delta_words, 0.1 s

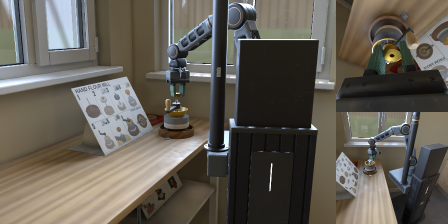R 44 280 1597, 0 100 0, -93 0 -38, 31. Base. Camera 1274, 0 22 97, 100 0 0

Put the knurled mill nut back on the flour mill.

R left 5 up 10 away 49 ccw 5 close 14
